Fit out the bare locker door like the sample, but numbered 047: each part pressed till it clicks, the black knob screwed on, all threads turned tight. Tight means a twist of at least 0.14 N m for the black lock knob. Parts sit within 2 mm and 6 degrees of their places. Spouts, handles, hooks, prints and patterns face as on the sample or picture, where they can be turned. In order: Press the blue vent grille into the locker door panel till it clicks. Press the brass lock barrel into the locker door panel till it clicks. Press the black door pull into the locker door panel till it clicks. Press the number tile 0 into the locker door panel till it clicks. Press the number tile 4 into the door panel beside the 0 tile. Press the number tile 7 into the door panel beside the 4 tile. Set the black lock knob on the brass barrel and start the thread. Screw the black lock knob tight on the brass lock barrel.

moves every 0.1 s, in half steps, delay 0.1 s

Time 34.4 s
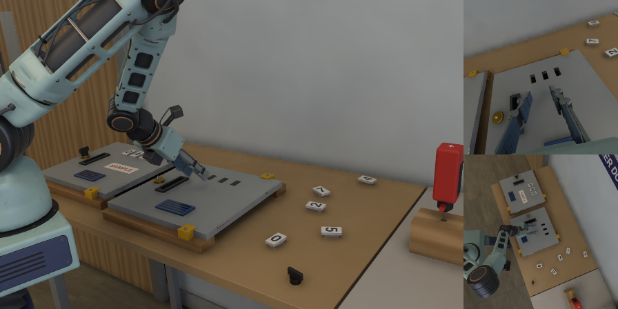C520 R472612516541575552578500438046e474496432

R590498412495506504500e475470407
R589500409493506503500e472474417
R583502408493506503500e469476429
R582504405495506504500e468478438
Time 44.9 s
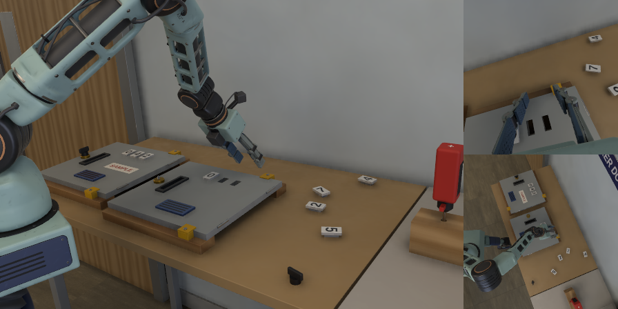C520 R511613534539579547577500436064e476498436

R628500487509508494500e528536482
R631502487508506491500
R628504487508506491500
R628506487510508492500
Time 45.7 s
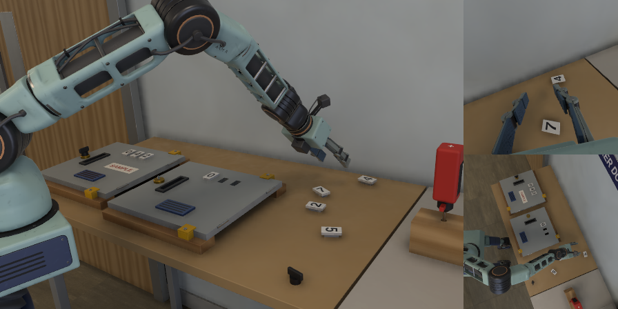C520 R563615529550569551571501429064e484513438

R573514496503504495500e487526574
R546508505503502495500e491524556
R529510502e500524526
R514506500e503514507
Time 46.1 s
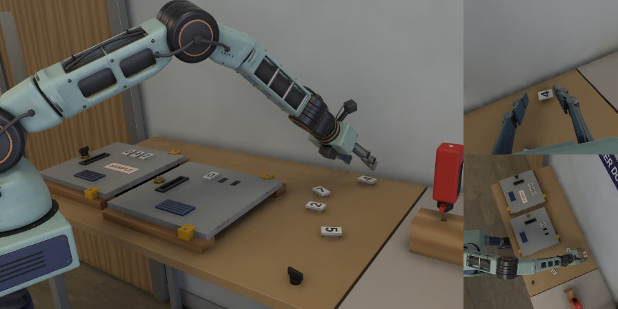C520 R578618528554566553569501428064e482519450

R505502503e502506501
Re502504501
hold
hold
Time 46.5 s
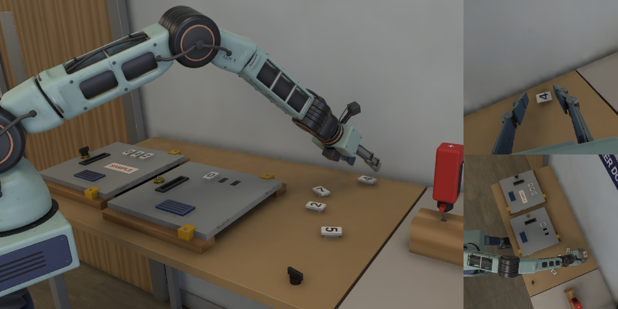C520 R580619528555565552569501427064e483521451

hold
R507510507
R514522511
R514536516
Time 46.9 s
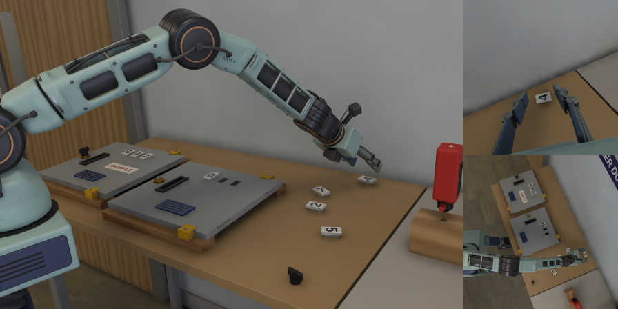C520 R581620529555565552568501427064e483522453

R513542510
R507536507
R505524503
hold
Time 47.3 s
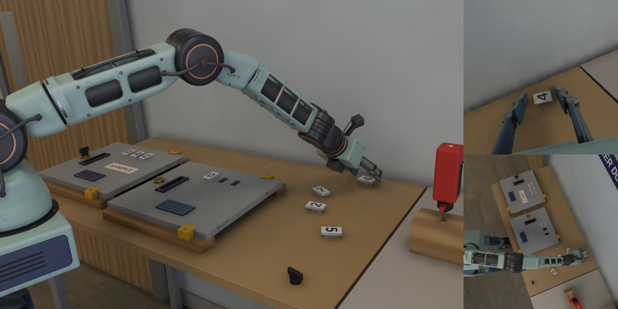C520 R583629531555565552569501427064e483532457

hold
hold
R500502500500500500470
hold
hold
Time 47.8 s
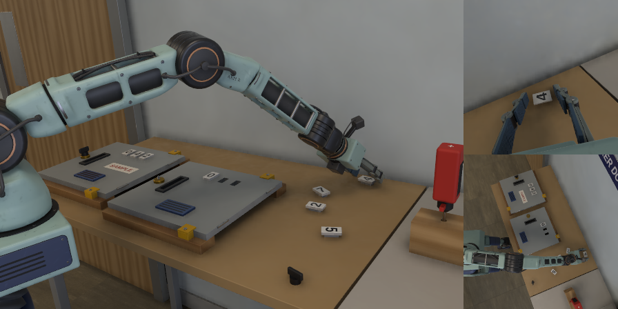C520 R583629531555565552568501427056e484532457

hold
hold
hold
hold
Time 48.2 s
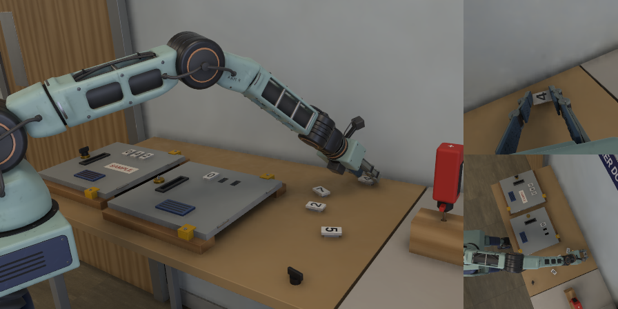C520 R583629531555565552568501427042e484532457

hold
R496484500500502500500
R489474498500504500500
R482484496500508500500e516478456
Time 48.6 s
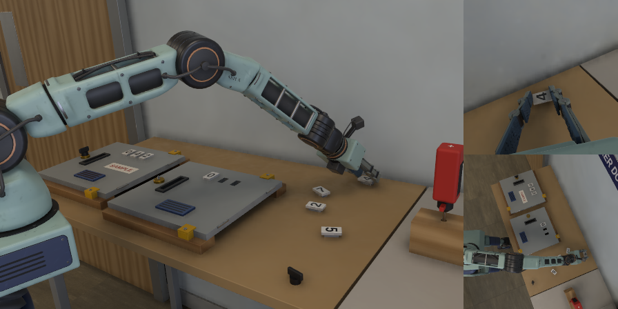C520 R583628531555565552568501427042e484531456

R478490498500508500500e528498424
R481484500500510500500e525504429
R479480499500508500500e514498450
R477486502502508501500e507494474
